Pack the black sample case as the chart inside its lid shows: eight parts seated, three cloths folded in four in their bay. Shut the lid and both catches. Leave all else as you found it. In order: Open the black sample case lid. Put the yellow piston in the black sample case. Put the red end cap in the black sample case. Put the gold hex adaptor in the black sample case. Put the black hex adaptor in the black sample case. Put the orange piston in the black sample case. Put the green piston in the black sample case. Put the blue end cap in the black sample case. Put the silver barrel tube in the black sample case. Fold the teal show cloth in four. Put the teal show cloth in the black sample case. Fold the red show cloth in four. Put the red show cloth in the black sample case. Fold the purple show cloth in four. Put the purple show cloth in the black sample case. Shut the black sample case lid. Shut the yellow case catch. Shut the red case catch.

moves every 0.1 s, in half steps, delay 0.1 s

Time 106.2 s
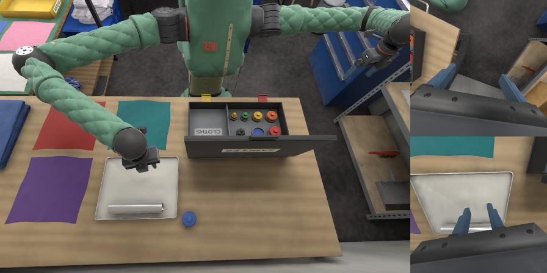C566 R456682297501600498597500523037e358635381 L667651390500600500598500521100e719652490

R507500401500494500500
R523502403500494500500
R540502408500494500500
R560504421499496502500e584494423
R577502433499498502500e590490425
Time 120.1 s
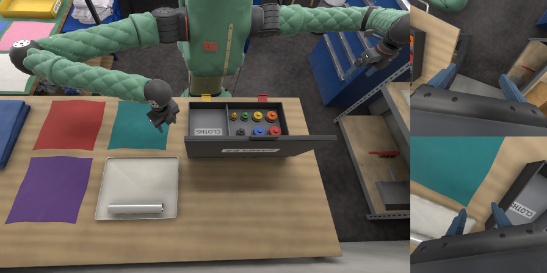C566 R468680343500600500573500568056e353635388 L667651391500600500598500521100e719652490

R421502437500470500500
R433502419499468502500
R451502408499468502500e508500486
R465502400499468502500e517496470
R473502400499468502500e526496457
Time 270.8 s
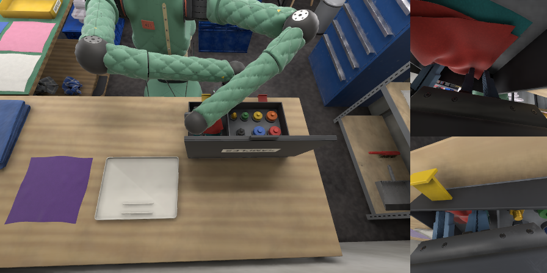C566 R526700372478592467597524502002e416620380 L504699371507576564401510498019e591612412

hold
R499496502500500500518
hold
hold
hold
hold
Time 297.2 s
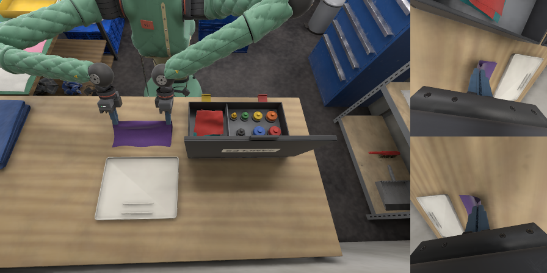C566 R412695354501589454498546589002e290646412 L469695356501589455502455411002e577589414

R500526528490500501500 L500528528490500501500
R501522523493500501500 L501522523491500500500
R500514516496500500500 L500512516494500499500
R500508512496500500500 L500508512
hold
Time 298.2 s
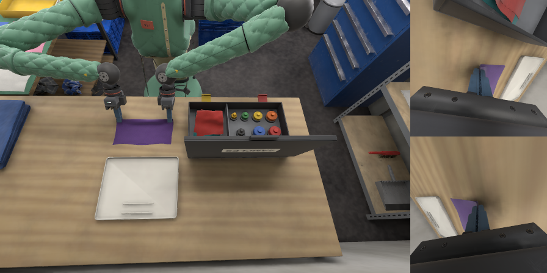C566 R411703361501585447499553585002e288651413 L469703362501585447502447415004e578596410

hold
hold
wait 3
R501496514502500501500 L501496514503500499500
R500492528506500501500e497492501 L502492529505500498500
R501484544514500499500e498484503 L500484546514500499500
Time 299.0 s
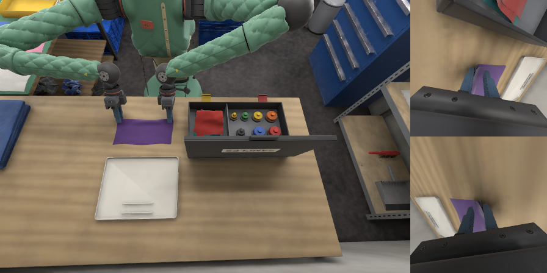C566 R411703362501585448498552585022e288651413 L469703364501586448501448414022e579596410

R502474554523500499500 L500474553522500501500
R502466542530500501500 L500464541530500501500e508480514
R501460526534502501500 L502460522534502501500e507484513
R505464516532510500500 L496464495532510500500
R508468514528518500500 L494470478528518500500
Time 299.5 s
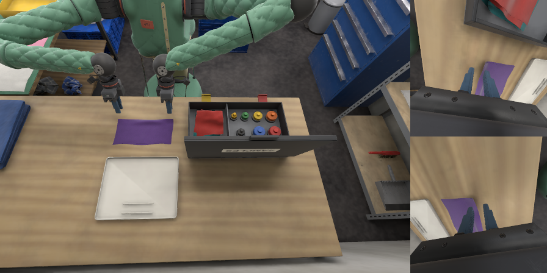C566 R411695372501595469500531595022e288644414 L469695372501595469500469405022e581591415

R514476512519526499500 L490478465521526500500
R515484513514532499500 L488484456513532501500
R518492513510534499500 L485490453509534500500
R521494512508534498500 L483494453507534499500e482524471
R521496507506534497500 L480494454505534498500e476524468
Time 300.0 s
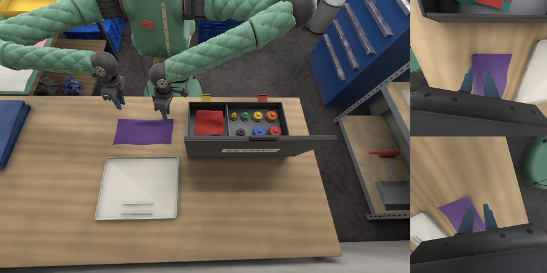C566 R415691374496599484525517595022e293641409 L466691362495599484475484404022e581596412

R522496506505534496500 L479496456505534498500e475526467
R523496504504534497500 L480496459505536498500e473528466
R526494503504534497500 L479496460505536498500e471528465
R528496500505534496500 L477496464504534497500e468526466
R527498497505536496500 L476498466504534497500e467526465
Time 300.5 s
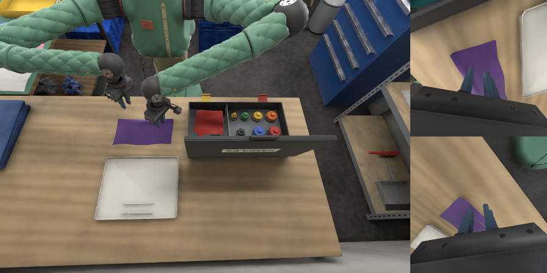C566 R421691375495599489553512584022e300640403 L460691350493599492446490416022e575600406

R525500496505536496500 L475500467504534497500e467530465
R526500494502534497500 L475502467503534499500e466528467
R527506492502534497500 L476506473502534497500
R528506491502534497500 L475504475502534497500
R526510490502536497500 L474510476502536497500
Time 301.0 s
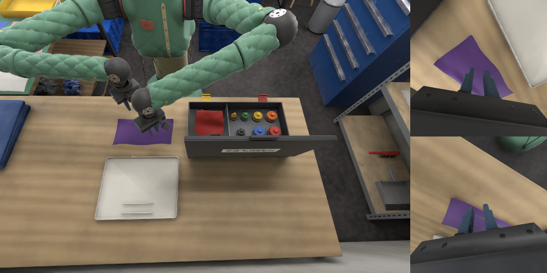C566 R428692373496600494577507563022e306641399 L454692342494600497423494437022e567605399

R525514489502534497500 L476514477501536498500
R526516487502534497500 L477514480501534498500e466530471
R525514484502534497500 L475516484501534498500e461528471
R523514483500534496500 L477516485499534497500e462526474
R524516481499534497500e522512485 L478516486499534497500e464528475
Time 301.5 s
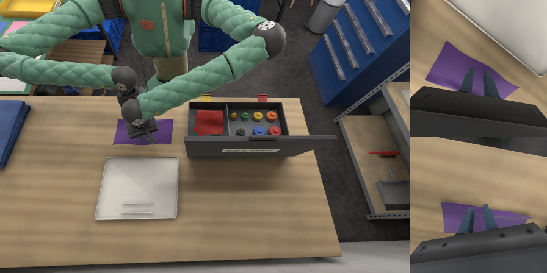C566 R434696369497600497593503536022e312643394 L447697336496600501407497464022e559610392

R525516480499534497500e525512484 L479516488500534496500e464528475
R523514479499534497500e521514487 L481514489501532498500e467528477
R517512482500530496500e518516489 L483512493501528498500
R512508486499522497500 L489508496499522497500
R509504489499514497500 L492504498498516499500
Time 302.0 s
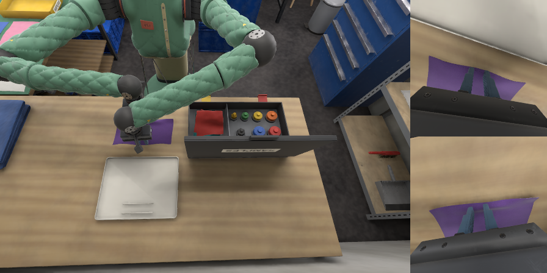C566 R439701364500600498600501508022e316645391 L442701333499600502400500492022e552614388

R507502495500508500500 L497500498500510500500
R505500498500504500500 L498500499
hold
L501498503
hold
hold
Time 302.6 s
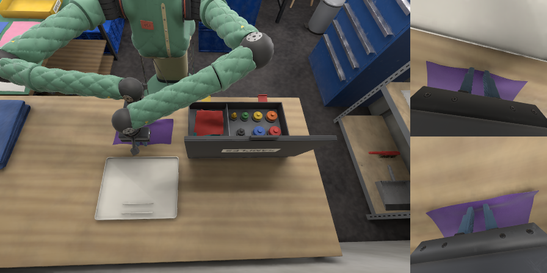C566 R440702362500600498600500502022e318646390 L441702332500600502400500498022e550616387

hold
R500498500500500500526 L501500503498500499526
L501502503
R499500502 L499504502
R501502503 L501506503
R501504503 L501508503
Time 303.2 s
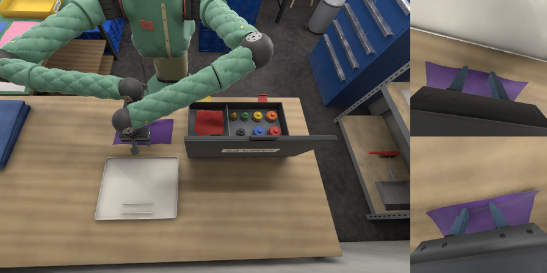C566 R440702362500600498600500502048e317646390 L441703332501600502400501498048e550616387

R502504501 L501508503
R502506501 L501508503
R501508503 L502508501
R501508503 L502506501
R501506503 L502504501
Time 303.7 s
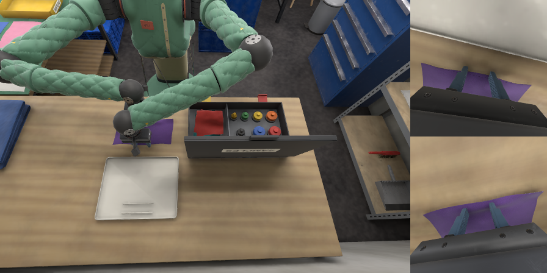C566 R440704362500600498600500502048e317647390 L441706332501600502400501498048e550618386

R502506501 L501502503
R502504501 L501502503
R502504501
R501502503
hold
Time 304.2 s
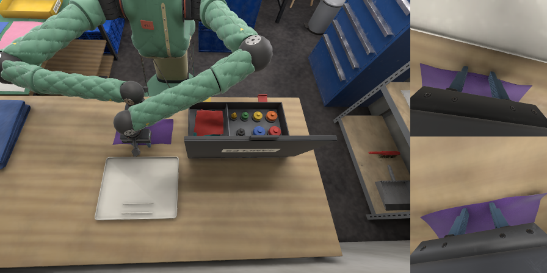C566 R440706362500600498600500502048e317648390 L441707332500600502400500498048e550618386

L502502501500500500500
R502500501
hold
R502500501500500500492 L501502503500500500492
hold
R501500503500500500492
R501500503500500500492 L502502501500500500492
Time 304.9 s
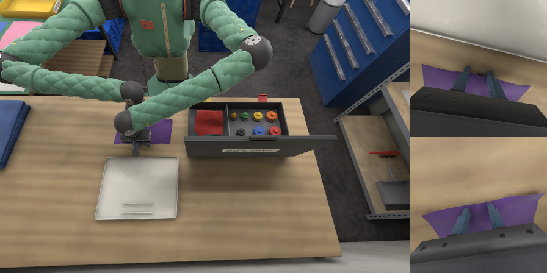C566 R440706362500600498600500502040e317649390 L441707332500600502400500498040e550619386

R502500501500500500492
R502500501500500500492 L502502501500500500492
R502500501500500500492
R501500503500500500492 L501502503500500500492
R501500503500500500492
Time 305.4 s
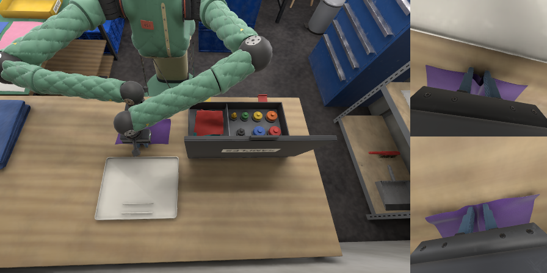C566 R440706362500600498600500502021e317649390 L441707332500600502400500498024e550619386

R501500503500500500493 L503502504498500499493
R500500500499500502494
L502502501500500500496
R501500503500500500496 L502502501e491506495
L502502501500500500497e491506495
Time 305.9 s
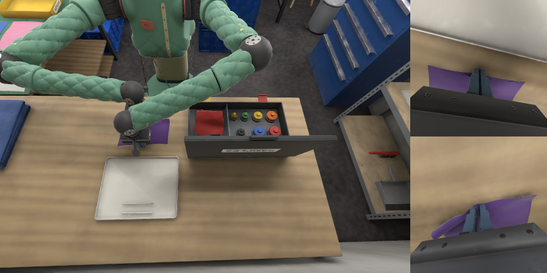C566 R440706362500600498600500502009e318649390 L441707332500600502400500498002e550619386

hold
hold
R502500501500500500497
hold
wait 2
R500500504499500502497
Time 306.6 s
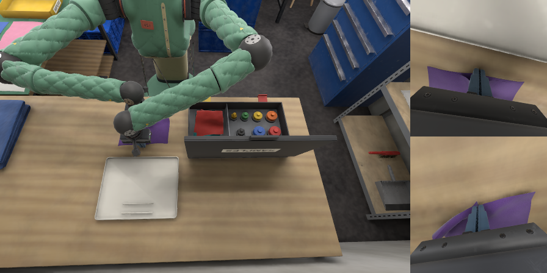C566 R440706362501600498600500502002e317649390 L441707332500600502400500498001e550618386

hold
hold
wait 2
R503494504 L502498501
R503488504 L502490501
R502476505 L502478501
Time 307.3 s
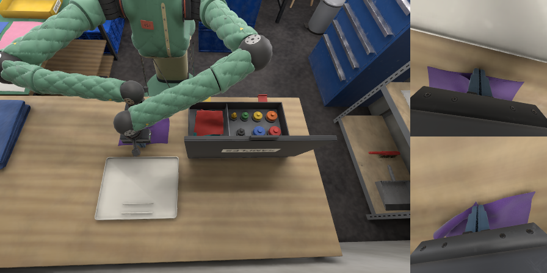C566 R440706362500600497600500502002e317648390 L441706332500600502400500498001e550618386

R502464505 L502464501497500501500
R502452505500500500500 L501450503
R502444505e503476499 L502440501497500501500e495480504
R501436503498500499500e504470500 L502434501e494476506
R501434503 L503432499497500501500e494476506
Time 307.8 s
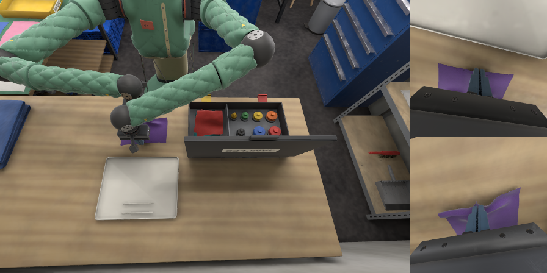C566 R440697362500600497600500502002e317644391 L441698332500600501400500498001e551614388

R501436503 L502434501
R503436504499500502500 L501432498497500501500
R505436503497500501500 L505434498496500500500
R512440502 L512438500e500478509
R529450502496500500500 L528446500494500499500
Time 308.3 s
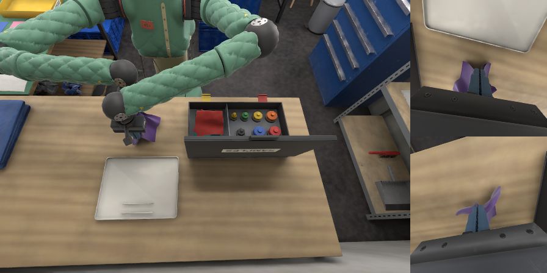C566 R440681362500600495600500502002e318635391 L441682332500600499400500498001e552606391

R546462500493500501500 L545458498491500500500
R558478498490500501500 L559476497488500500500
R563492499490500501500e556490474 L565490495490500501500e547504519
R565498498489500499500e558492475 L565496495489500499500
R564498497489500499500 L565494495489500499500
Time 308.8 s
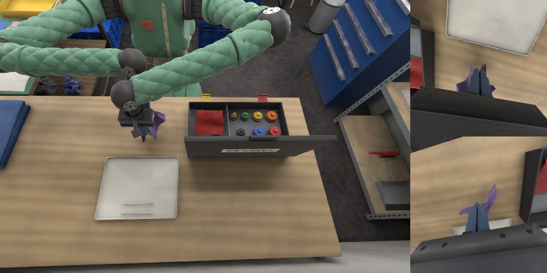C566 R451673361500599488600501502002e328629387 L452674332500600492400500498001e561602397

R560498499489500499500 L559494497488500500500
R558498498491500500500 L557496497490500501500
R551498499491500500500 L549498498491500500500e532506516
R541498500493500501500 L540498497494500499500
R526498503496500500500 L525496500496500500500
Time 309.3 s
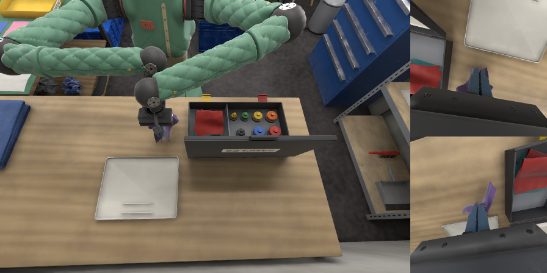C566 R467673360500598480600500502002e341626382 L467674330500599483400500498001e574602404

R515500502 L514496499
R506500501498500499500 L504496500498500499500
R501498503
hold
hold
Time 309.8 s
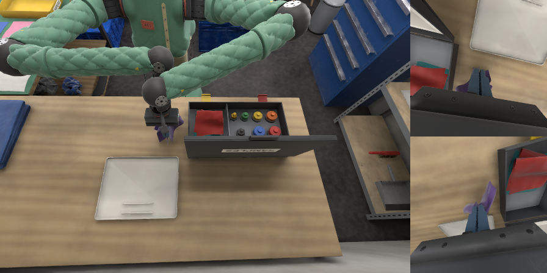C566 R471673360500597477600500502002e345626381 L471673330500598482400500498001e578602406

hold
hold
hold
hold
hold
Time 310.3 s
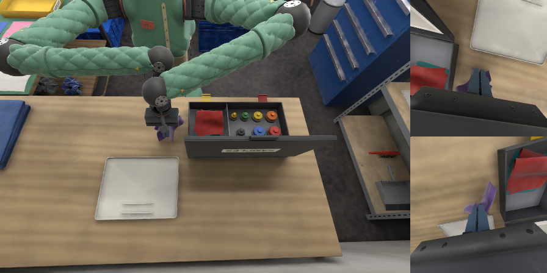C566 R471673360500597477600500502002e346626381 L472673330500598482400500498001e578602406

hold
hold
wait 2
R503498502499500502500 L504498500497500501500
R512500502 L511500501496500503500
R525500505497500505500 L524500502494500506500
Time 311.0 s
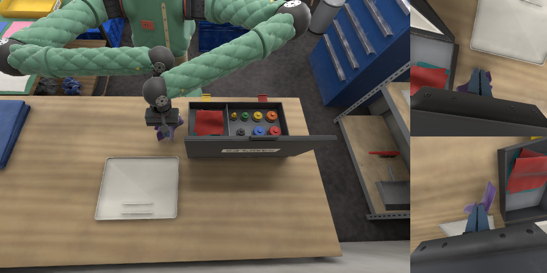C566 R472673360500597477600501502002e346626381 L472674330500598481400500498001e578602407

R532502504493500508500 L533502502493498508500
R539502504492500509500e553490488 L540502502492498509500
R540502502493500508500e559488489 L540502502493500508500
R542500503494498510500 L540502502492500509500
R539500504492498509500 L538504501492500509500e540526523
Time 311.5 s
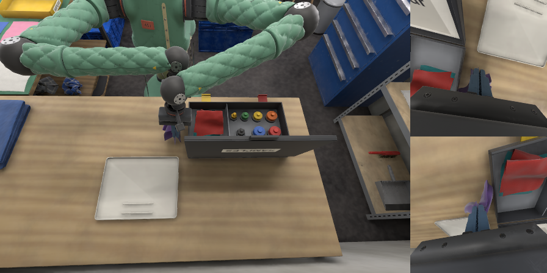C566 R481675360493596472600508502002e358622379 L482675330493597475400493498001e589606413

R539502504493500508500 L540504502492500509500e539526524
R539504504493500508500 L538502501493500508500e537526523
R540506502495500509500 L538504501495498509500e537530523
R540506502495498509500 L537508503495498509500e536532522
R539508504495498509500 L540512502495498509500e536532525
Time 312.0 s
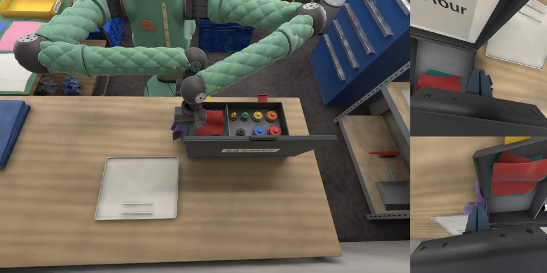C566 R492677360485593467599516502002e372619377 L492676330486594470401484498001e600611421

R539508504495500509500 L540514502496500507500
R537510503496500507500 L536514502496500507500
R537512503497500505500 L536516502496500507500
R537514503497500505500 L536516502496500507500
R537514503497500505500 L536516502497500505500
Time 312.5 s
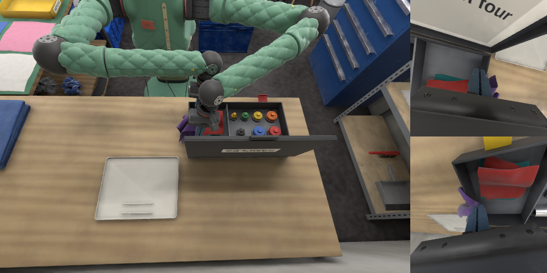C566 R502680361479591464597523502002e387618377 L503681331479592467403477498001e610619429

R536514504497498505500 L536518502497498505500
R536514502499500506500e555510501 L536518502497498505500e520524521
R536514502500500504500e554510503 L536520502497500505500e519522520
R535516503498500503500 L534520501498500503500
R533520502 L533524502
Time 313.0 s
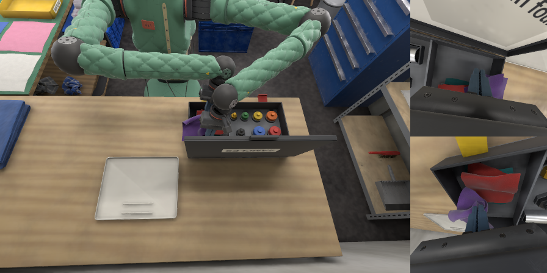C566 R512685361475589462596528502002e399619377 L513687331475590465404473498001e617624436

R533520502499500502500 L531526502499500502500
R533520502 L533528502
R533522502 L531528502
R530524503 L529528502
R526522503 L527528501
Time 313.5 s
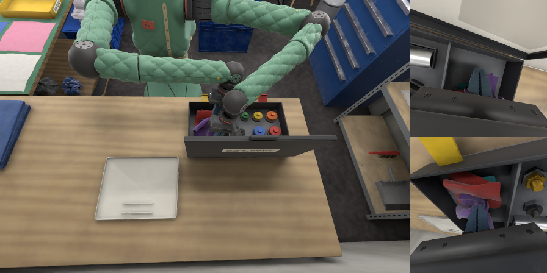C566 R521691361474589462596529502002e409623378 L522695331474590465404472498001e621630441

R521520503 L521526503
R517516503499500497500 L515520502e499508497
R511512501 L509512500499500497500e497502494
R505506503 L504504500
R501500503 L502502501
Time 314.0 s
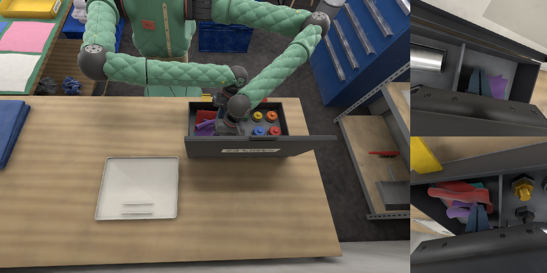C566 R526696361475589461596528502002e414627378 L526700331475590466404473499001e623632444

hold
hold
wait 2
L499496502500498500518
hold
hold
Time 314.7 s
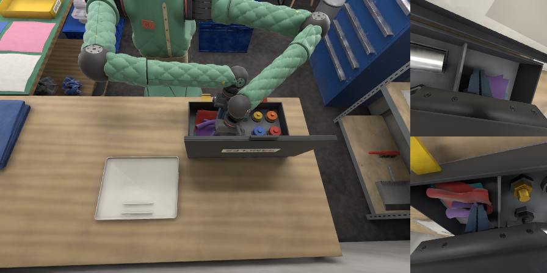C566 R526697361475589461596528502002e415627378 L527701331475591466404473498001e623633444

hold
hold
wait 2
L496496503
hold
L495496502
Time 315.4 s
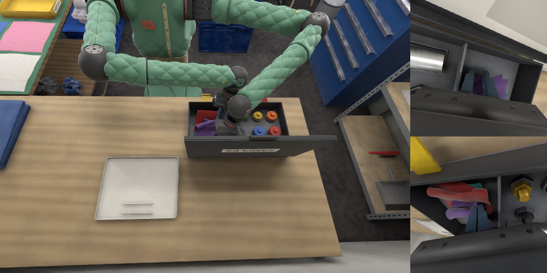C566 R526697361475589462596528502002e415627378 L527701331475590465404473498019e623633444

L496496503
hold
hold
hold
Le495494493
Le494482494
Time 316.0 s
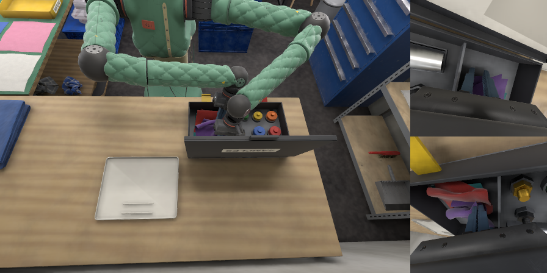C566 R526697361475589462596528502002e415627378 L526701331475590465404473498019e623633444

Le492478493
Le491476492
L499494502
L499492502499500493500e489484487
L501484503500500488500e487480486
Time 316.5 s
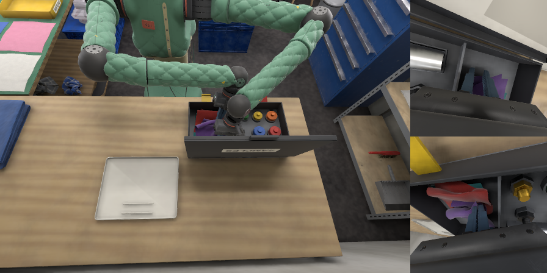C566 R526697361475589462596528502002e415627378 L526701331475590465404473498019e622627444

L502468505503502483500e479466481
L499458506506502478500e473452478
L486452508507502479500e465450469
L471460511511500481500
R499498502498498499500 L455478514513500482500
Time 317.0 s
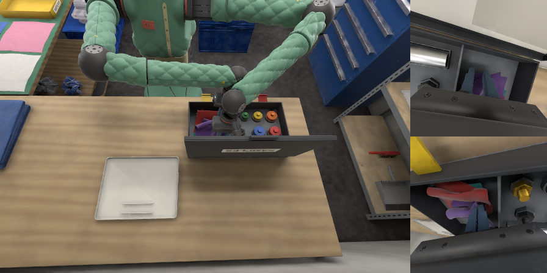C566 R526697361475589462596528502002e415627378 L526694332488594468401487498019e617616440

R499498502497498498500 L445492513513500482500
R499496502492498498500 L441496515512500484500e440468439
R499496502490498497500 L445500517513500485500e442472444
R501494503488496498500 L450510524517500486500e442480444
R499496502489496496500 L461522529519500487500
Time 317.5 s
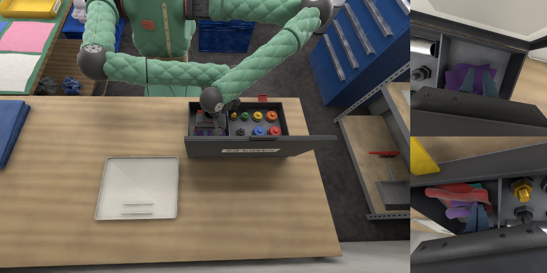C566 R526697361477587457596526502002e415626378 L513691335503598479400502498019e604606428

R501496503490498497500 L474524526517500491500
R499498502492498498500 L483522522513498493500
L489514515509498496500
L492506509505500498500
R499496502498500499500
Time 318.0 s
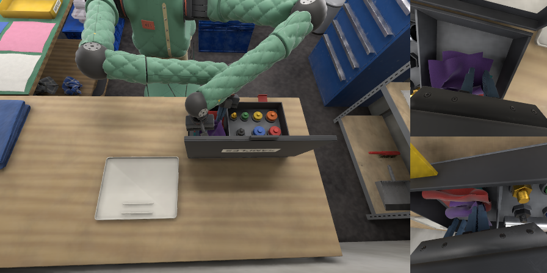C566 R526697361480584450597524502002e414625378 L507697341510599492401510498019e596604420

hold
hold
R496496503
hold
L497498505503500499500
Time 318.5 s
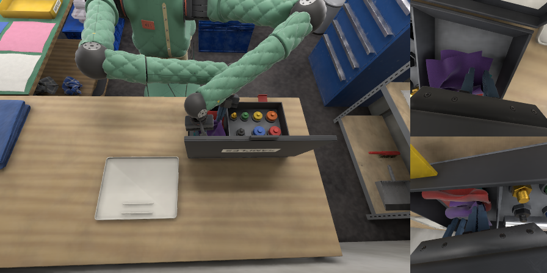C566 R526697361480584449597524502002e414625378 L506698341510599493401510498019e595605420

L497498510507500499500
L497498517512498500500
L497498526521498500500
L497500535530496501500e486510481
L496498539534496501500
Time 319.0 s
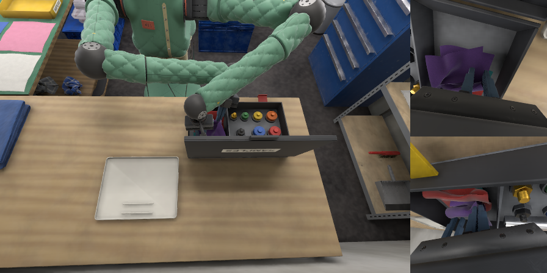C566 R526696361480584449597524502002e414624378 L506698344510599502401510498019e595605419

L496494539534496501500
L496492539534496501500
L495490538534496501500e483516477
R499496502 L495490538534496501500e481516476
L494490536532498500500e483518477
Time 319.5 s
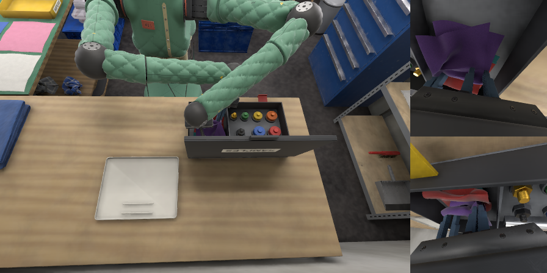C566 R526697361480584449597524502002e414624378 L506697354509594532401510498019e592607415

L496494528526498499500e485520478
L497496521521498500500e487518481
Re509504500 L498496515513498501500
L499496511509500500500
hold
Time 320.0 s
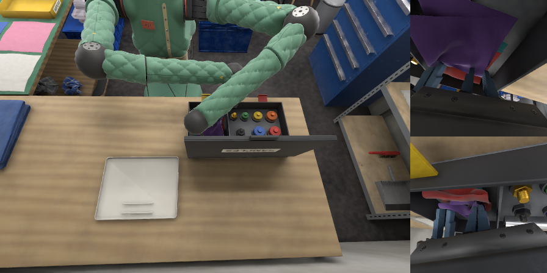C566 R526697361480584449597524502002e414624378 L505697360508585552401510498019e590609412

hold
hold
R499496502500500500518
hold
hold
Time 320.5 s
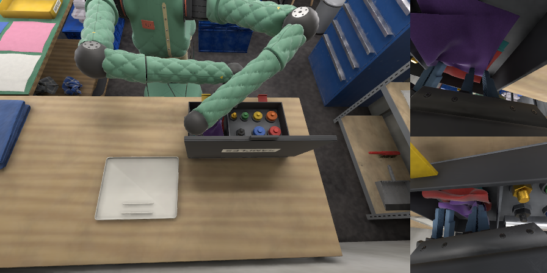C566 R526696361480584449597524502013e414624379 L505696361508584553401510498019e590609412

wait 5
R495498502
R494498503
hold
hold
hold
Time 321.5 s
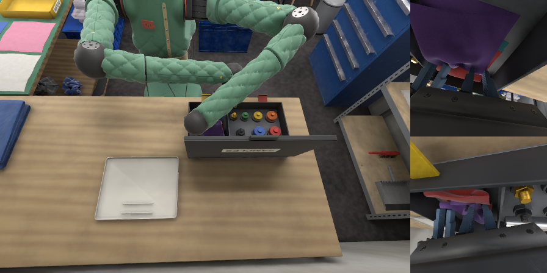C566 R526697361480584449597524502020e414624378 L505696361508584553401510498019e590609412

hold
R501492503502500497500
R503486504505502491500
R503472506508502486500
R503460511512502484500
R499448518516502484500
R492444523519502487500e475504495 L499496502
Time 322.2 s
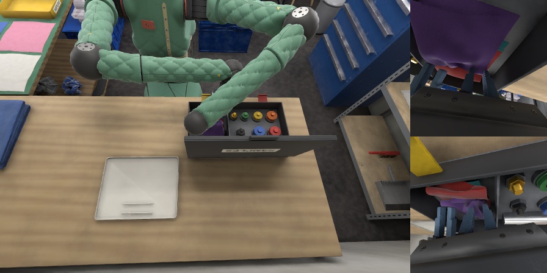C566 R527692362487588454599516502020e410624377 L505696361508584553401510498019e590609412

R482448529517502491500 L498488499497500498500
R471454534516502493500 L499478493491500500500
R466458536517502494500 L500468484484500500500
R464460535516502495500 L502462476476502502500
R469468531514500496500 L501462470469502501500e507482516
